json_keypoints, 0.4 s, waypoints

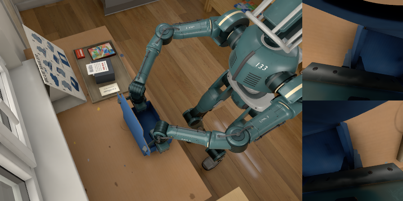R 560 -179 23, 0 0 -100, 0 -100 0, 9. L 566 51 22, 0 0 -100, 0 -100 0, 9. Base. Camera 865 383 1156, -30 -44 -85, -87 48 6
{"right": {"points": [560.3, -179.5, 142.9, 559.8, -164.4, 23.0, 559.7, -193.6, 22.9]}, "left": {"points": [565.0, 51.4, 141.9, 565.6, 36.7, 21.9, 565.5, 65.9, 21.9]}, "base": [0.0, 0.0, 0.000]}

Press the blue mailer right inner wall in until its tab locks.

{"right": {"points": [560.5, -180.0, 140.3, 559.8, -158.3, 20.4, 559.3, -200.5, 20.2]}, "left": {"points": [565.3, 51.4, 139.9, 566.1, 31.4, 19.9, 565.9, 71.8, 20.0]}, "base": [0.1, -0.2, 0.000]}
